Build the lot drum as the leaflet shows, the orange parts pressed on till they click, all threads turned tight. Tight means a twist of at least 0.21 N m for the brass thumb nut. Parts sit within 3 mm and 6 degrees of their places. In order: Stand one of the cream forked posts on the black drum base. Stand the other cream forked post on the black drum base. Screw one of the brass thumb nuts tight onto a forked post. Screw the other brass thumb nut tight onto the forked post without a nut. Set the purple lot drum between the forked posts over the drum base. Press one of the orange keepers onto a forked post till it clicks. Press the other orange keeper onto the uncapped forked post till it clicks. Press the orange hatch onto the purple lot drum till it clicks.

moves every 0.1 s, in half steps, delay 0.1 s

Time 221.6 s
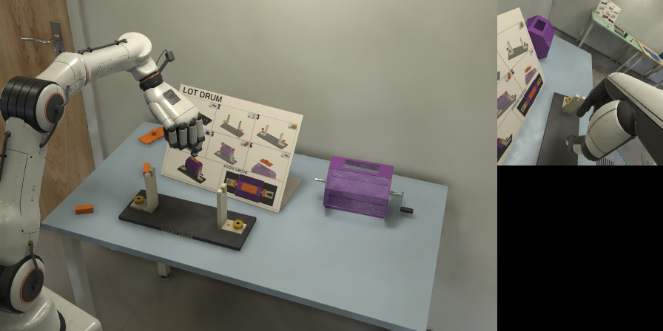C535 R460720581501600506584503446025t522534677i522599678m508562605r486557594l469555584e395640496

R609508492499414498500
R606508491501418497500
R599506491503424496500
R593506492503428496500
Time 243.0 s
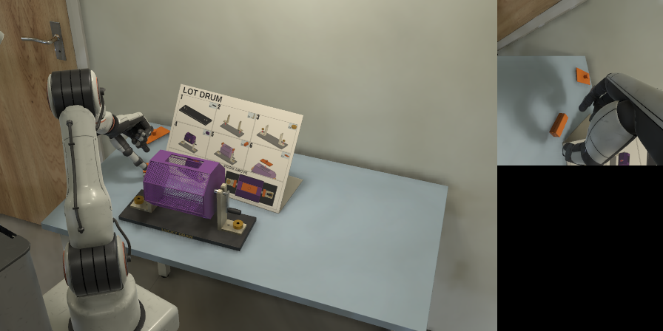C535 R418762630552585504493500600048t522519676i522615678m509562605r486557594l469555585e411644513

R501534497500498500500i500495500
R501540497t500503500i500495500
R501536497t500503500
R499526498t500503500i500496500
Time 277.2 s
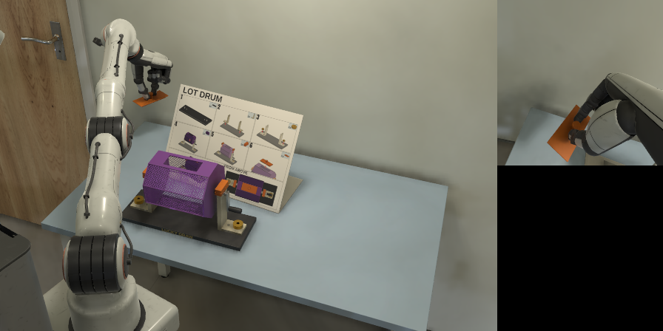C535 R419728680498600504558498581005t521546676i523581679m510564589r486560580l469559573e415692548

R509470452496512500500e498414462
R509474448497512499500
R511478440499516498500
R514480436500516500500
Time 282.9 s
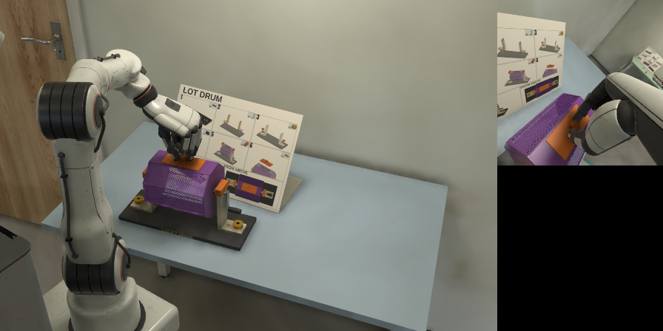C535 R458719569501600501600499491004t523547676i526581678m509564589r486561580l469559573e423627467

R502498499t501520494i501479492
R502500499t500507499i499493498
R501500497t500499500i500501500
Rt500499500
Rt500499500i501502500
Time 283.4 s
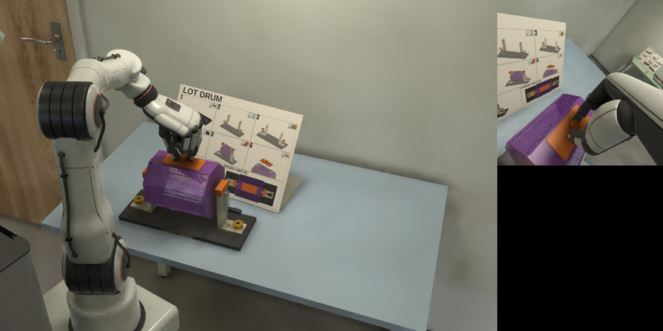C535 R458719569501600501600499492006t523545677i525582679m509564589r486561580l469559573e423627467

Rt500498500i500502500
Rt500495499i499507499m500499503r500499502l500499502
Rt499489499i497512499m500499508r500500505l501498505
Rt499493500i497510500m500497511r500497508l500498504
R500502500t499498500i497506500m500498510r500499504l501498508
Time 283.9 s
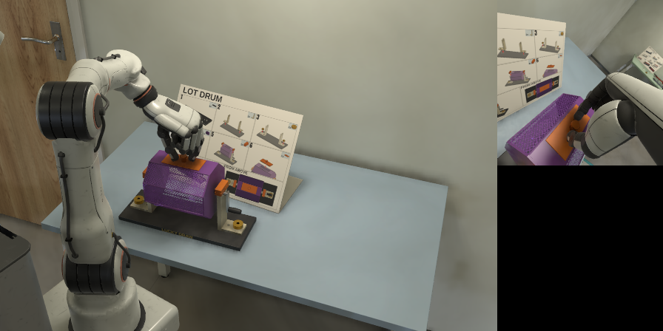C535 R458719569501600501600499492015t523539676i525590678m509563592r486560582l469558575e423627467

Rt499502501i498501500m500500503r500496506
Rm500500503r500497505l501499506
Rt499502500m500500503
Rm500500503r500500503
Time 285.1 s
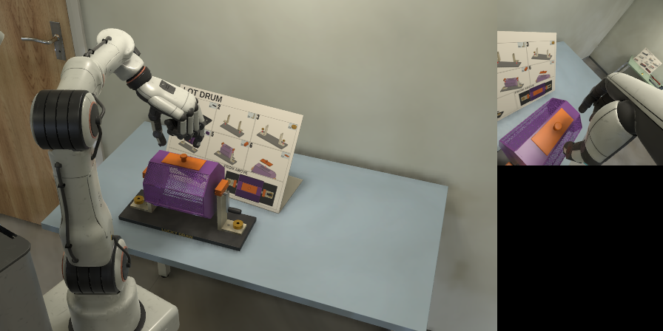C535 R456703562501600501600499492044t521521677i521612678m509562605r486557593l470555584e423627457

R474478430
R482484449
R489490467
hold
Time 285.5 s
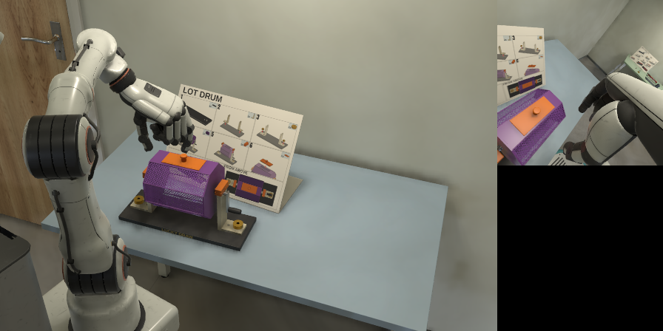C535 R450697547501600502600499492045t521520677i521612678m509562605r486557593l470555584e425629441

hold
hold
hold
hold
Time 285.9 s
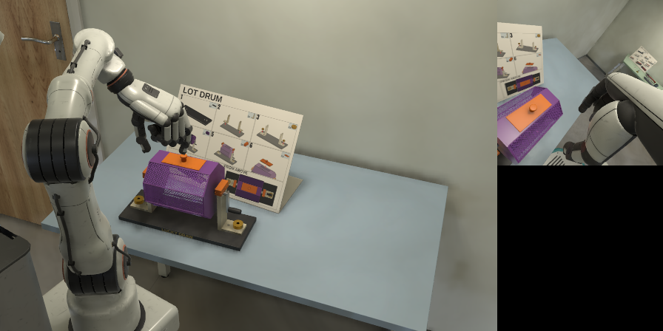C535 R450697546501600501600499492045t521520677i521612678m509562605r486557593l470555584e425630440

hold
hold
hold
hold
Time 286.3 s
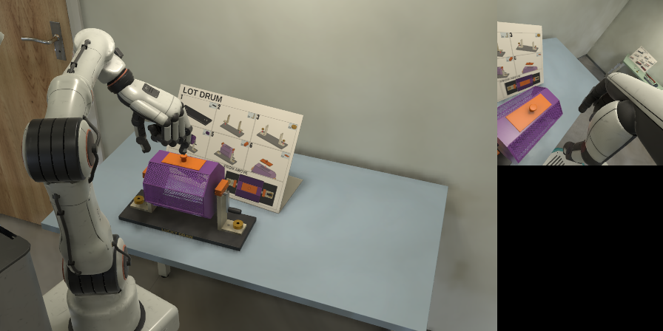C535 R450697546501600501600499492045t521520677i521612678m509562605r486557593l470555584e425630441

hold
hold
hold
hold
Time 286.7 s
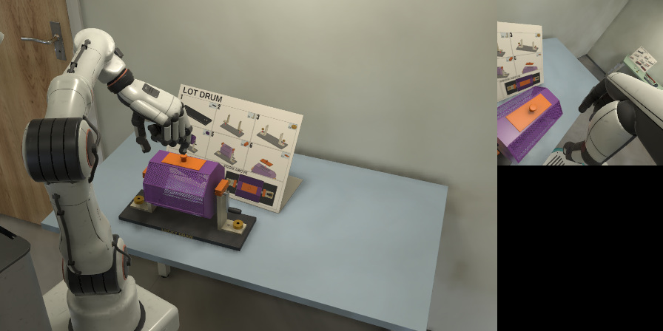C535 R450697546501600501600499492045t521520677i521612678m509562605r486557593l470555584e425630441

done
